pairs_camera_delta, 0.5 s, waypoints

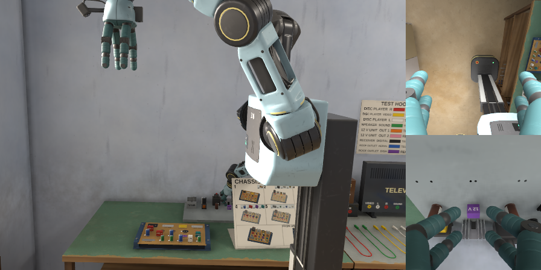R 144 352 1768, -4 76 65, -100 -3 -2, 31, tips 18 -23 131, 19 24 131, -19 24 131, -19 -24 131. L -184 -161 752, -3 99 17, -4 -17 99, 112, tips 19 66 131, 19 -66 131, -19 -66 131, -19 66 131. Base. Camera 702, 3 -99 -17

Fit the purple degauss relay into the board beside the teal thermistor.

R: position x=-1 y=+11 z=+42 grip=+1 thumb thumb_x=+0 thumb_y=+0 thumb_z=+0 index index_x=+0 index_y=+0 index_z=+0 middle middle_x=+0 middle_y=+0 middle_z=+0 ring ring_x=+0 ring_y=+1 ring_z=+0 | L: position x=+0 y=+0 z=+1 | base forward=+0 left=+0 turn_left=+0.0
